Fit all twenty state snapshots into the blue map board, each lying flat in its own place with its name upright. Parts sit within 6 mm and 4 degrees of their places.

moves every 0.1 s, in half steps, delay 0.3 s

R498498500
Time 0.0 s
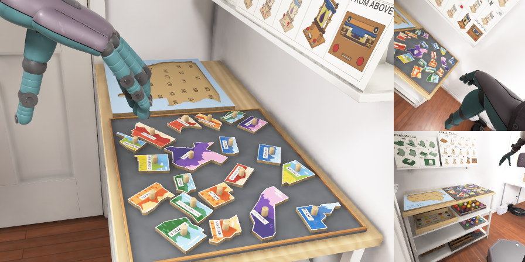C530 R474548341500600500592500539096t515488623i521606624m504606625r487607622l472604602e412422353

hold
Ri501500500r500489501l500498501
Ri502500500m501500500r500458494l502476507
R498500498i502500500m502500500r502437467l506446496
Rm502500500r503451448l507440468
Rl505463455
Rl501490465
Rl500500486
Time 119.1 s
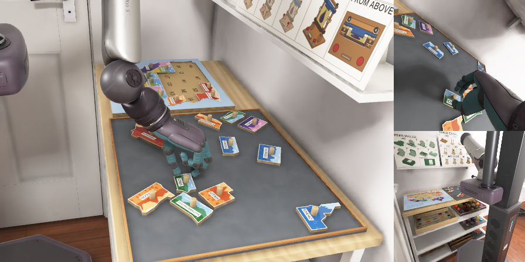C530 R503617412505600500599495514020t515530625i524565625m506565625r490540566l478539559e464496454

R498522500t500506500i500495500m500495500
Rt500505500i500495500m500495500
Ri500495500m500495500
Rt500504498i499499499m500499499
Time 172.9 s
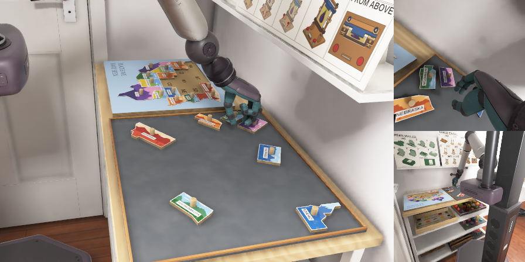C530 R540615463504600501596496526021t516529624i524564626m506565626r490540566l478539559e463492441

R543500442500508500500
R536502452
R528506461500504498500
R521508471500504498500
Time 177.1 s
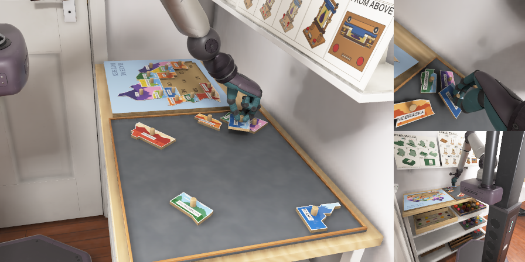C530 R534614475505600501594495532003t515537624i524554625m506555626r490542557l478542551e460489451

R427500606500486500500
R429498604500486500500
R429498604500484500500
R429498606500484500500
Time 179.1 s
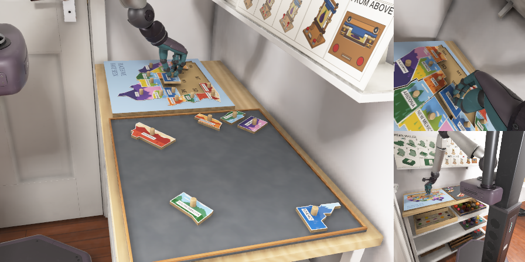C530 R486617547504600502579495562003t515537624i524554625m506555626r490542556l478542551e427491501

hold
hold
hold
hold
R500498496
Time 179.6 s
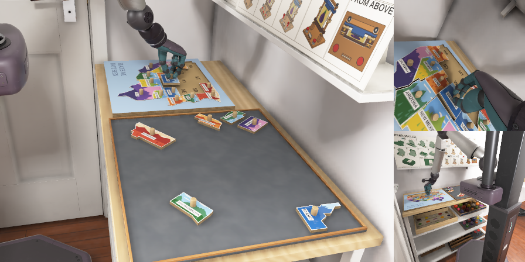C530 R486618547504600503579495562003t515537624i524554625m506555626r490542556l478542551e428491501

R500498494
hold
R500498496
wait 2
R498502498502494498500
R498504498502490496500
R498510496e504512506
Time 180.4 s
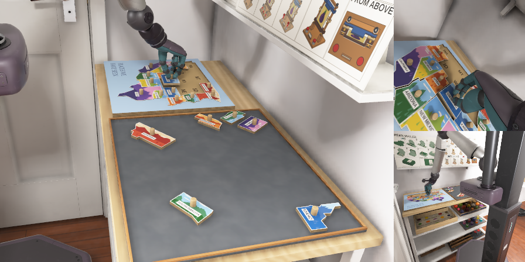C530 R487618546504600503579495562003t515537624i524554625m506555626r490542556l478542551e428491501

R498512498500496496500t502511497i498494498r500501500e497514512
R496512498e495514514
R494508502e496510510
R494506500e498508506
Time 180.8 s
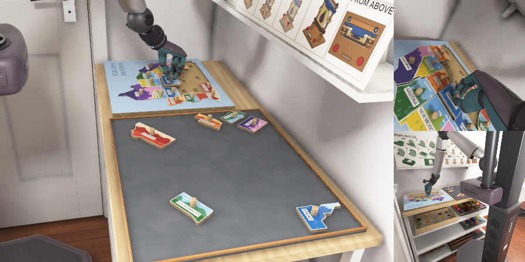C530 R487619546506600503576493565003t515537624i524554625m506555626r490543556l478542551e429492501

R496504500e498506506
Re498504504
R498500498
hold
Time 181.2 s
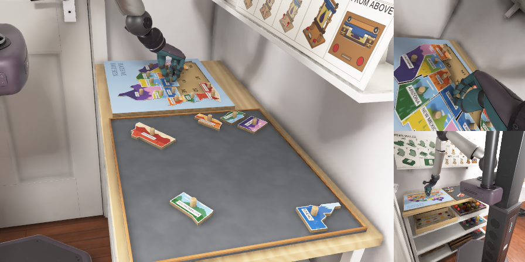C530 R486621547507600503576493565003t515537624i524554626m506555626r490543556l478542551e428493502

hold
Rt500505498i499497499m500498499
R498498498t500499500i500499500m500499500
R498496498t500498500i500502500m500502500
R498494498t500496500i500504500m500504500
R500488498t500492500i500510500m500510500r500499502l500499501
R500480496t500494500i500510499m500510499r500500504l501498505
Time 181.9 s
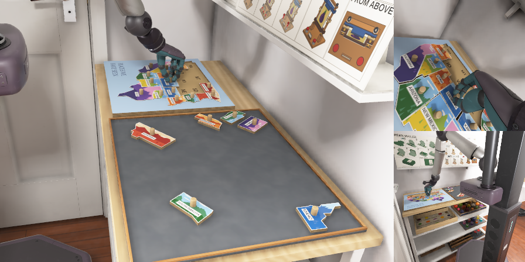C530 R486621547507600503576493565004t515536624i524555626m506555626r490543556l478542551e428494503

R502474492t500497500i500505500m500505500r500499504l500499503
R501474486r500497504l501498505
R505478470m501499500r500498504l500499504
R506484450500502500500r500499505
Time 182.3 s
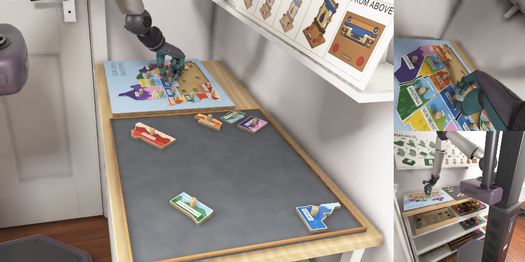C530 R486619547507600503576493565021t515529624i524565625m506565625r490543559l478541554e428491501

R510490421500504502500l500500502
R513494401502506502500
R516498379500506502500
R518498369500506500500
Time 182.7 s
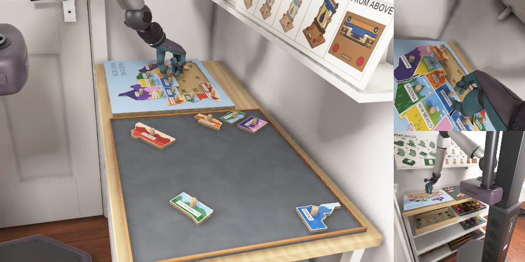C530 R486616541507600503576493564021t515529624i524565626m507565625r490540565l478539558e430487497

R517498363500506500500e547480432
R517498363500506500500
R517500363500506502500
R517500363500506502500
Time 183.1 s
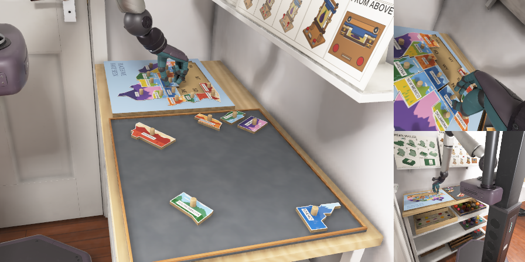C530 R489615520506600503579493562021t515529624i524565626m507565625r490540566l478539559e438483485

R519500361500506502500
R517498361500506500500
R519498363500508500500
R517498363500508500500
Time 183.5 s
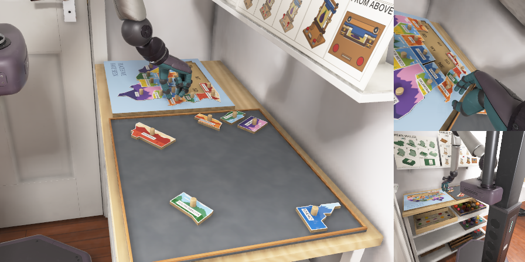C530 R493615497506600503581494559021t515529624i524565626m507565625r490540566l478539559e446481470

R517500363500508502500e524500411
R517500363500506502500e520502411
R517500363500506502500
R519498363500506500500
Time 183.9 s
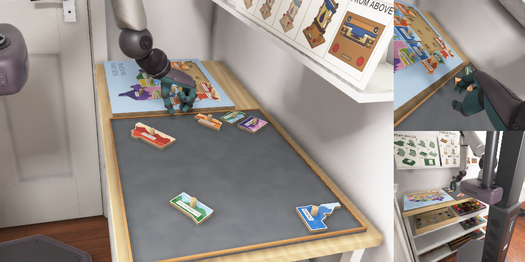C530 R496615473506600503583494555021t515529624i524565626m507565625r490540566l478539559e452480454

R517498363500506500500
R519498363500506500500
R517498363500506500500
R517500363500508500500
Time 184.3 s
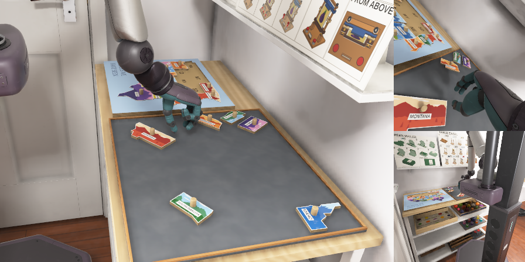C530 R499615449505600503585494552021t515529624i524565626m507565625r490540566l478539559e454481439

R516500371
R516500379500506502500
R513498391500506502500
R511498403
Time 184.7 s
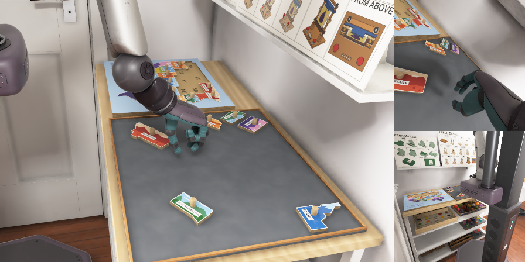C530 R502615428505600502587494549021t515529624i524565626m507565625r490540566l478539559e455482428

R510498415500504500500
R508500425500504500500
R507504438
R506506450
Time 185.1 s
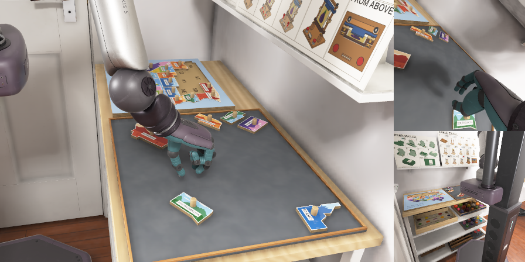C530 R505615406504600503589495546021t515529624i524565626m507565625r490540566l478539559e456487417

R504508464498502498500
R503508474
hold
R498502496500500500500
